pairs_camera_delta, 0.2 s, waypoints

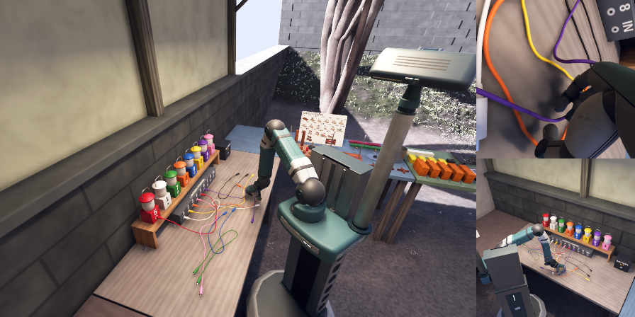R 111 253 1516, 32 61 73, -85 -16 51, 10, tips 17 29 106, 18 65 107, 7 43 74. Base. Camera 1752, 2 -86 -51

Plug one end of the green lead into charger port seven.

position x=-1 y=-14 z=-9 rotation rx=+0.0 ry=+0.1 rz=+0.0 grip=+1 thumb thumb_x=+0 thumb_y=-1 thumb_z=+0 index index_x=+0 index_y=+0 index_z=+0 middle middle_x=+0 middle_y=+0 middle_z=+0 | base forward=+0 left=+0 turn_left=+0.0
